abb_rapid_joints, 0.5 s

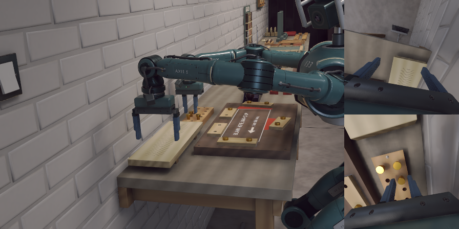R joints 95 19 -94 58 -85 91 -51, 595 -142 54, 0 0 -100, 100 -1 0, 32. L joints 115 49 -113 64 107 -93 -78, 546 407 126, 0 -1 -100, 100 0 0, 110. Torso joints 253. Base. Camera 114 1540 523, 31 -91 -27, -95 -30 -6
T_ROB_R: MoveAbsJ [95.4,19.2,-93.9,57.7,-84.7,91.1,-51.0], vmax, fine, tool0;
T_ROB_R: g_MoveTo 31.7;
T_ROB_L: MoveAbsJ [114.8,49.3,-113.4,64.1,106.7,-93.3,-78.0], vmax, fine, tool0;
T_ROB_L: g_MoveTo 110.0;
Set_torso [253.5];
Set_base [0.0,0.0,0.0];

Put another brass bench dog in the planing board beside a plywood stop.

T_ROB_R: MoveAbsJ [95.2,19.5,-93.9,58.3,-84.8,90.8,-50.7], vmax, fine, tool0;
T_ROB_R: g_MoveTo 9.7;
Set_base [0.1,-0.1,0.0];
